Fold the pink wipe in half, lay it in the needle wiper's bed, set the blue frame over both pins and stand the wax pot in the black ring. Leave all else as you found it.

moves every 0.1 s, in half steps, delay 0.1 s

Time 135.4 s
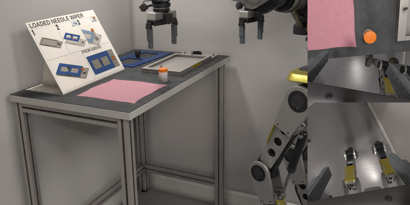C518 R600591732500600500575500566110e641481755 L505582685500600500575500566110e535519620

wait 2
L499500498
L499500496
L500500494500502500500
L501500489e505500490
L500500487500502500500e507498489
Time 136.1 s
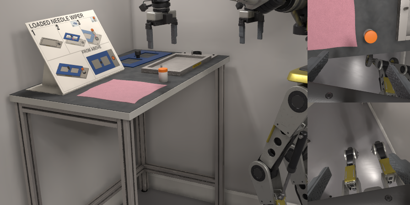C518 R600591732500600500575500566110e641481755 L505582684500600500576500565110e535520618

L502500487502504499500e507500489
L501500485e508506485
L503500482502504499500e508508485
L504504482501506497500e509510482
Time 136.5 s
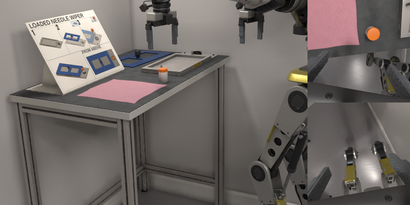C518 R600591732500600500575500566110e642481755 L505582681500600501577499564110e537521615

L505504484501508497500e508512485
L508506485503508497500e508514485
L511508488503508497500e509514482
L511508490503510497500e506520485
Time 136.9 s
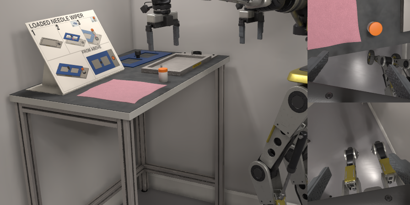C518 R600591732500600500575500566110e642481756 L507584677503600503581496559110e539524611

L513510494505512496500e506524485
L516512497505514496500e506520487
L520512502504516494500e503524491
L521512506504518494500e500530494
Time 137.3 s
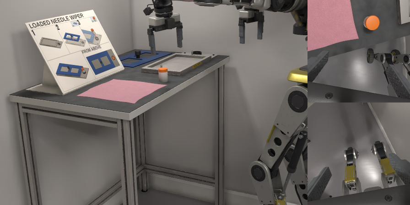C518 R600591732500600500575500566110e642481755 L510586676506600506586492550110e540529609

L521514512507520496500e499528496
L523514518507522496500e496528501
L526510521507524496500e493524504
L527508523505526496500
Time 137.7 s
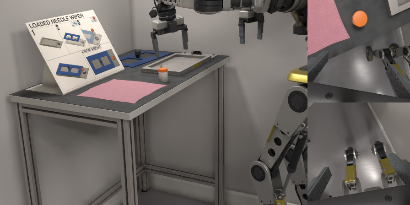C518 R600591732500600500575500566110e641481755 L514588679510599510592487538110e540534608

L525506525506528498500
Re501500502 L527506529506530500500e490520514
L527502531506530500500e488514515
L529498535507534502500e484512520
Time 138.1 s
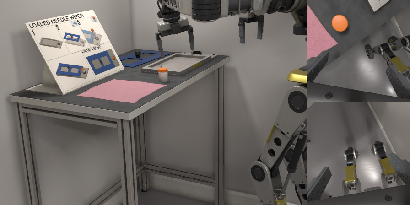C518 R600590732500600500575500566110e642481756 L520590685514598511598484516110e537540611

L526498533503532503500e482510523
L523496530503530503500e484508522
L522494528503530503500e484502522
L521494525501530504500e484496522
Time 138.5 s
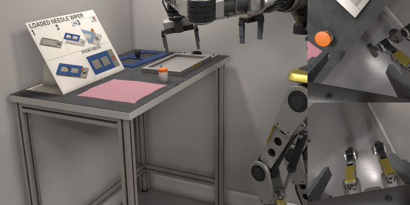C518 R600591732500600500575500566110e641481756 L526589692515598511599486490110e534542617

L516490524500530506500e484492527
L515490520499528509500e485492526
L514490516499526509500e488490521
L511490513498524507500e489488518
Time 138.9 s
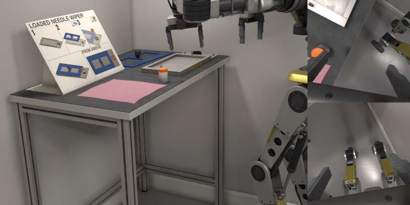C518 R600590732500600500575500566110e641481756 L530587697512599507594491468110e531540622

L508490512498522507500e489486518
Re502500499 L508490510498520507500e493484517
L507490508496520508500e495484516
L504490505496518508500e496484512
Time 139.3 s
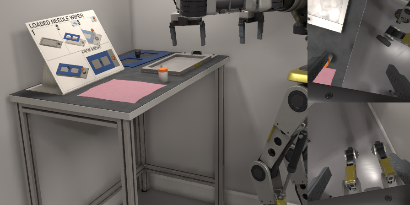C518 R600591732500600500575500566110e641481755 L532585699507600504588496453110e529537626

L501490504498514507500e497488509
L501492504498512507500e497488511
L503494501497510505500e497490511
L501494502497508503500
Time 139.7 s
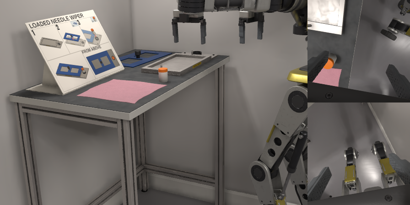C518 R600591732500600500575500566110e641481755 L532583700502600502583499445110e529534627

L500498500499506503500
L500498500
Le501492497
hold
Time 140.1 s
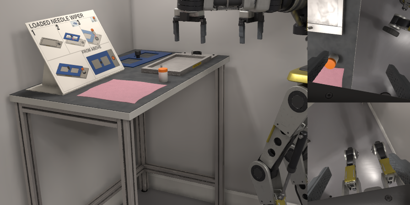C518 R600591732500600500575500566110e641481755 L532582700500600500581500441110e528533628

hold
hold
B500500502
B500500507
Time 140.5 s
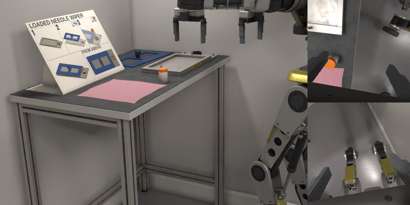C518 R600591732500600500575500566110e641481755 L532582700500600500581500441110e528533628

B500500515
B500500523
B500500530
L499500498 B500500538
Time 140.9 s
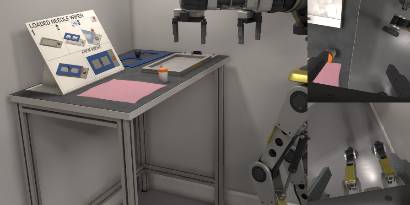C518 R597591729500600500571500571110e636481755 L531582692500600500584500446110e532533620

B500500545
R499500498 B500500551
B500500557
L500500500498500501500 B500500562
